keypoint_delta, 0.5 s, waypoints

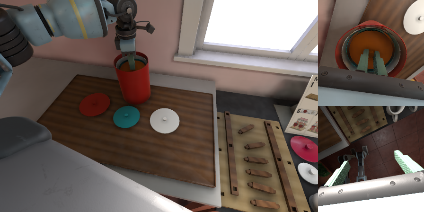R 356 228 -19, 0 100 0, 92 0 -40, 110. L -110 364 501, 0 100 0, 11 0 -99, 14. Base. Head 24 52. Camera 544, 0 79 62, 100 0 0

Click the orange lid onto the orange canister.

R501500501500500500499500498 L500524500500500504500500496 B500500500 E500499
